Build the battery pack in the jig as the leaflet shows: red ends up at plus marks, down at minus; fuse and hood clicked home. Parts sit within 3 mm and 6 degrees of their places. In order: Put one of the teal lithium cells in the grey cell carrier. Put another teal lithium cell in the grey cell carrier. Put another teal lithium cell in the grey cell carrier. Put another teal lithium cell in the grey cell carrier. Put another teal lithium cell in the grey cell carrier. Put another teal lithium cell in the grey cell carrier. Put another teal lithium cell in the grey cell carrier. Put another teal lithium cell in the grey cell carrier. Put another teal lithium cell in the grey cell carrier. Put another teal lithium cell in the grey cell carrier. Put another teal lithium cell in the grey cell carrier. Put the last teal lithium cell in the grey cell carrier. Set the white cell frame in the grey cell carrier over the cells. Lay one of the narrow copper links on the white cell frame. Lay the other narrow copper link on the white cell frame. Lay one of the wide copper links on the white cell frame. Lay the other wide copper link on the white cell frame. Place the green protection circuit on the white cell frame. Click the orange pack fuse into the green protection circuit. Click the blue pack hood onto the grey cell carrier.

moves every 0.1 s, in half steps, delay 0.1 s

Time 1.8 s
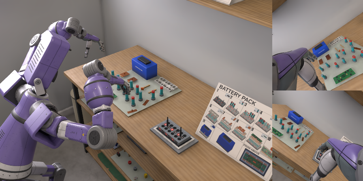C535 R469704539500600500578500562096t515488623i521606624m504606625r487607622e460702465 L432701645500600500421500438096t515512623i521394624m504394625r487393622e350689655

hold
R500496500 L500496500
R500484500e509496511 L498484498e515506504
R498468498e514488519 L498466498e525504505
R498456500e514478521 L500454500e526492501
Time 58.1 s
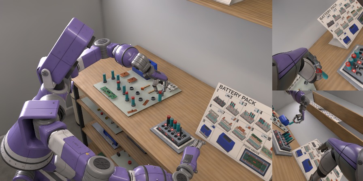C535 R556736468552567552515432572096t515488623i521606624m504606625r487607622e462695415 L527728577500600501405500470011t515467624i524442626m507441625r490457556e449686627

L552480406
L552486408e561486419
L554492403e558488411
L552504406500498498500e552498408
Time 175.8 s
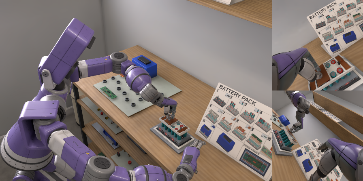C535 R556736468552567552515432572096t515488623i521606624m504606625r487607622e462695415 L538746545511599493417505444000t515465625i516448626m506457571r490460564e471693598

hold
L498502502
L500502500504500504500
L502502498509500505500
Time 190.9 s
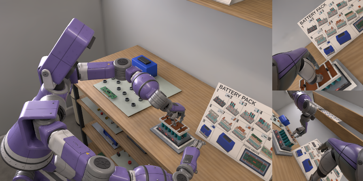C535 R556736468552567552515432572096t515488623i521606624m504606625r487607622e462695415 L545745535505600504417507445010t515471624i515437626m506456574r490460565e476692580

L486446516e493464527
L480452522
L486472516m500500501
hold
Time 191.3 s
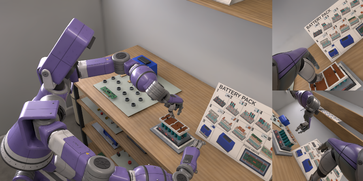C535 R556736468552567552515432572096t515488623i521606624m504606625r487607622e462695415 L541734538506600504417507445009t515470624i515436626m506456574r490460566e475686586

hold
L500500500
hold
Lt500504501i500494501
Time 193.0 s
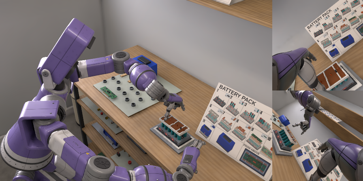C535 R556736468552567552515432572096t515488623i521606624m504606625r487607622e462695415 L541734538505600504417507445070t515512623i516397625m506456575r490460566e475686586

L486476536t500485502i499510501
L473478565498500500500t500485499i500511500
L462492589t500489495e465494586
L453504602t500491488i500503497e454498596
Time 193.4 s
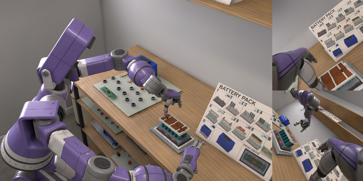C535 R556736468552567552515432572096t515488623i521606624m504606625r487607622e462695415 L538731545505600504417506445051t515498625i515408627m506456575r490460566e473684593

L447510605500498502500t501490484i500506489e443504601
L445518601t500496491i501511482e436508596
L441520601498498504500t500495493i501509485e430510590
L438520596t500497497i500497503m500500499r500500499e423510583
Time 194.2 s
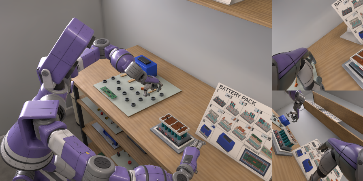C535 R556737468552567552515432572096t515488623i521606624m504606625r487607622e462695415 L512737588504600502418505444030t516484607i516422609m507456574r490460565e439688634

L419524586i500501499m499500500r500500501
L419522582500500502500t500499499m500500499r500500499
L416524580498498504500t500500499i500501500m500500501r500499500
L414524574m500500501r500500501
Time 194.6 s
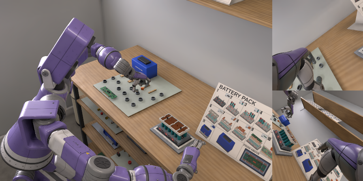C535 R556736468552567552515432572096t515488623i521606624m504606625r487607622e462695415 L498742604503600502418504443028t516483607i516423607m506456574r490460566e421690641

L409524571r500500501
L409522567
L409524565498498502500e370500491
L406526561e373504476
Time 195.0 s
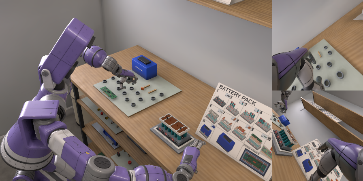C535 R556736468552567552515432572096t515488623i521606624m504606625r487607622e462695415 L477747620502600501418502442028t516483606i516423608m506456574r490460566e387689643

L404528557
L400532556498500502500
L401536551
L414542542
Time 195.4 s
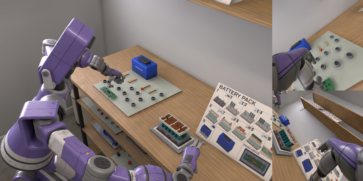C535 R556736468552567552515432572096t515488623i521606624m504606625r487607622e462695415 L459752631501600500419501442028t516483606i516423608m506456574r490460566e367689637

L431544530e439496461
L460540517e471506479
L483534508
L498520502
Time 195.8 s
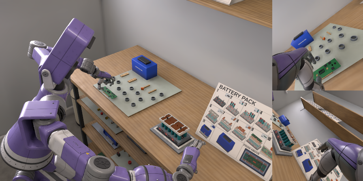C535 R556736468552567552515432572096t515488623i521606624m504606625r487607622e462695415 L445761637500600500419500442028t516483606i516423608m506456574r490460566e354687629

hold
hold
L500500500
L500502500
L502514498
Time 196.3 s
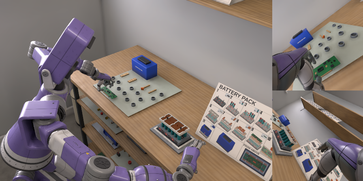C535 R556736468552567552515432572096t515488623i521606624m504606625r487607622e462695415 L444763637500600500419500442028t516483606i516423608m506456574r490460566e354687629

L504528496
L502530498
L500524500502498500500
L496514498
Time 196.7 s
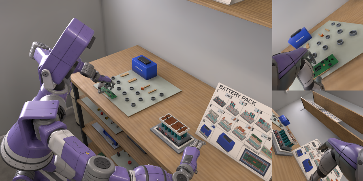C535 R556736468552567552516432572096t515488623i521606624m504606625r487607622e462695415 L445768637500600500419500442028t516483606i516423608m506456574r490460566e356689631

L491506493
L485500488
L482500486
L487500491
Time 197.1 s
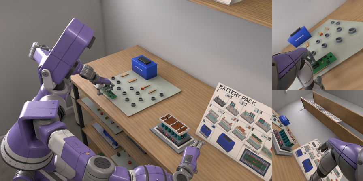C535 R556736468552567552515432572096t515488623i521606624m504606625r487607622e462695415 L443770635500600501419501441028t516483606i516423608m506456574r490460566e354690629

L496498498
L509496507
L517496512
L520498514
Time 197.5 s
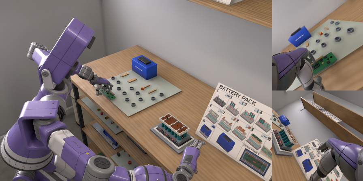C535 R556736468552567552515432572096t515488623i521606624m504606625r487607622e462695415 L442769635500600501419501441028t516483606i516423608m506456574r490460566e354689629

L515502512
L509508507
L502512502
L500510500
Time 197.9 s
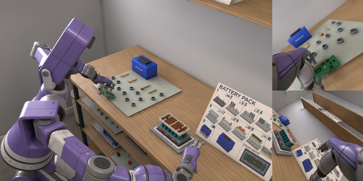C535 R556736468552567552515432572096t515488623i521606624m504606625r487607622e462695415 L445770637500600501419501441028t516483606i516423608m506456574r490460566e357690632

L500506500
hold
hold
Lt501495500i501505500
hold
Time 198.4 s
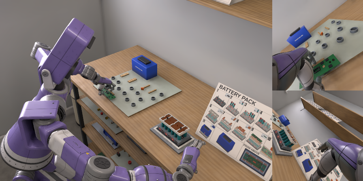C535 R556736468552567552515432572096t515488623i521606624m504606625r487607622e462695415 L445771637500600501419501441028t516483606i516423607m506456574r490460566e357690632

hold
L500502500t500498500i500504501
Li500504501
Lt500501500i500501500
Lt500498499i501503499m500500498r500500498
Lt500495498i501505498m500500497r500500497
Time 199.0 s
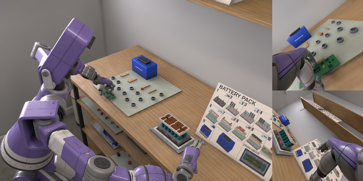C535 R556736468552567552515432572096t515488623i521606624m504606625r487607622e462695415 L445771637501600501419501441022t517479607i517429607m506456574r490460566e357690632

Lt500494498i501506498m500500497r500500497
Lt500493498i501508498m500500497r500500497
Lm500500497r500500497
Lm500500497r500500497
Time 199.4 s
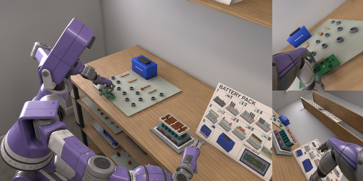C535 R556736468552567552515432572096t515488623i521606624m504606625r487607622e462695415 L445771637500600501419501441022t517479607i517429607m506456571r490460563e357690632

Lm500500497r500500497
L500500500
L500496500m500500497r500499497
L500490500
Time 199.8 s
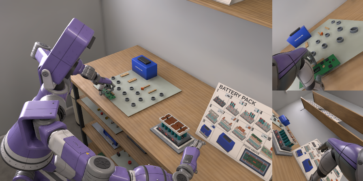C535 R556736468552567552515432572096t515488623i521606624m504606625r487607622e462695415 L445771637500600501419501441022t517479607i517429608m506456567r490459559e357690632

L500484500m500500497e493500495
L502478498m500499498r500499499
L508468497
L527462489
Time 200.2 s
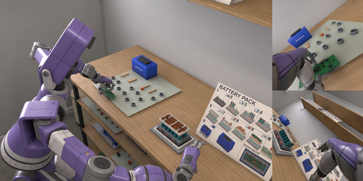C535 R556736468552567552515432572096t515488623i521606624m504606625r487607622e462695415 L445768637500600501419501441022t517479607i517429608m506456564r490458557e356690631

L552460478
L575462465
L590466456
L593472451
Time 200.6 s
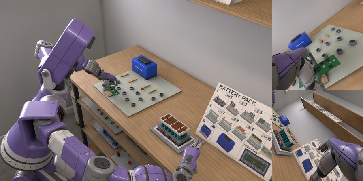C535 R556736468552567552515432572096t515488623i521606624m504606625r487607622e462695414 L455760633500600501419501441022t517479607i517429608m506455563r490458556e364689636

L595474449
L591478447
L590478442
L588480438498500498500
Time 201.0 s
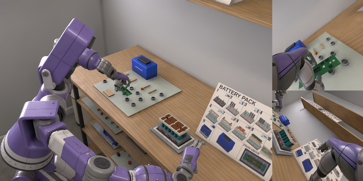C535 R556736468552568552516432572096t515488623i521606624m504606625r487607622e462695414 L476754621500600501419500441022t517479607i517429608m506455563r490458556e395691644

L587482434
L583484434e621490484
L581482431e618484477
L580480427
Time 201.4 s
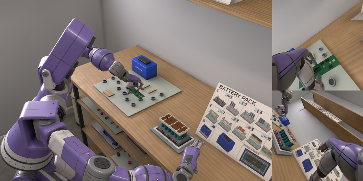C535 R556736468552568552516432572096t515488623i521606624m504606625r487607622e462695415 L492751609500600499419500441022t517479607i517429608m506455563r490458556e414690643

L576482423
L572482423
L571482417500500498500
L569484416e592490439
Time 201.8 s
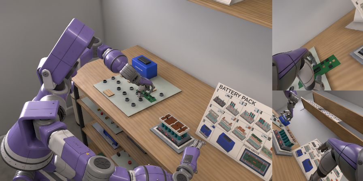C535 R556736468552567552516432572096t515488623i521606624m504606625r487607622e462695414 L508747594500600499419500441022t517479607i517429608m506455563r490458556e437688635

L563484414e585488434
L560482411500500498500e579490429
L558484409e574494423
L558486407e567496420
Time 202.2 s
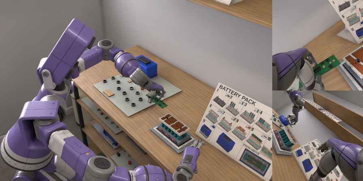C535 R556737468552568552516432572096t515488623i521606624m504606625r487607622e462695414 L522744576501600499419500441022t517479607i517429608m506455563r490458556e455686621

L552490408e561500417
L550490404500500498500e554496411
L545496400e550500406
L540506409e540506411
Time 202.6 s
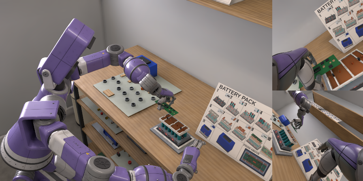C535 R556736468552567552515432572096t515488623i521606624m504606625r487607622e462695415 L534741554501600499420501441022t517479607i517429608m506455563r490458556e471685598

L531520422e531516420
L522528447e518518446
L509532475e507518475
L502526496
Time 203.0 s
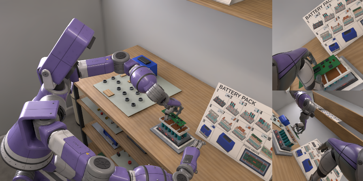C535 R556736468552567552515432572096t515488623i521606624m504606625r487607622e462695415 L540744540501600499420501441022t517479607i517429608m506455563r490458556e475688587

L500512500
hold
hold
L500502500500498498500
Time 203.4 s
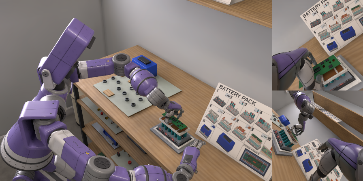C535 R556736468552567552515432572096t515488623i521606624m504606625r487607622e462695415 L541748540502600499420501441022t517479607i517429608m506455563r490458556e475689586

L500506500498496496500
L500508500
L500508500
L500506500
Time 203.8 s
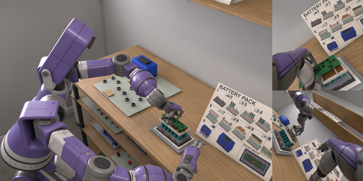C535 R556736468552567552515432572096t515488623i521606624m504606625r487607622e462695415 L541749540504600498421502439022t517479607i517429608m506455563r490458556e475690586

L500506500
L500504500
L500504500
L500506500
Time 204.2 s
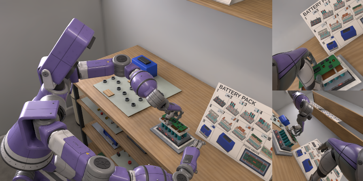C535 R556736468552567552515432572096t515488623i521606624m504606625r487607622e462695415 L541750540503600498421502439022t517479607i517429608m506455563r490458556e475691586

L500508500
L500508500
L500506500
L500504500
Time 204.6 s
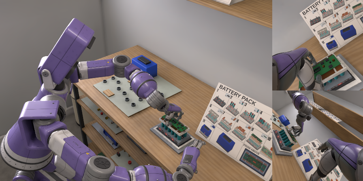C535 R556736468552567552515432572096t515488623i521606624m504606625r487607622e462695415 L541751540504600498421502439022t517479607i517429608m506455563r490458556e475692586

hold
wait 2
L500502500t500496499i500504498
Lt500500499i500501500
L500502500t500501500i500499500
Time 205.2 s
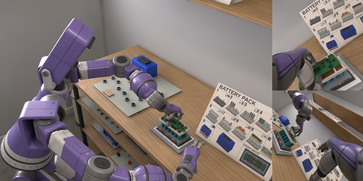C535 R556736468552567552515432572096t515488623i521606624m504606625r487607622e462695415 L541752540504600498421502439022t517479607i517429608m506455563r490458556e475692586

Lt500502500i500498500
Lt500503500i500497500
Lt499505501i499493500m500501505r500501504
Li499495500m500500506r500502506
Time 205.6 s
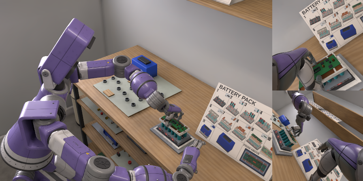C535 R556736468552567552515432572096t515488623i521606624m504606625r487607622e462695415 L541752540504600498421502439025t517481607i517427608m506455563r490458556e475692586

Lm500500506r500502506
L500492500t499501500m500500506r500501505
L500478500t499501500i500499500r500500504
L498460504t500500499
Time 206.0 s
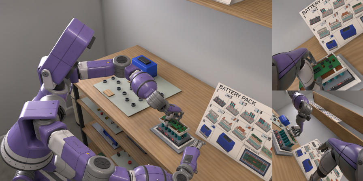C535 R556736468552567552515432572096t515488623i521606624m504606625r487607622e462695415 L541751540503600498421502439031t515485607i516422608m506456572r490460564e475691586

L495446511t501500500m500500501e496466515
L492446521
L491454527
L494472521
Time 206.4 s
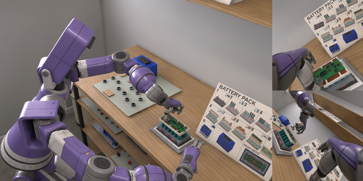C535 R556736468552567552515432572096t515488623i521606624m504606625r487607622e462695415 L540742542504600498421502439031t516485607i516421608m506456574r490460566e474686589

hold
hold
hold
hold
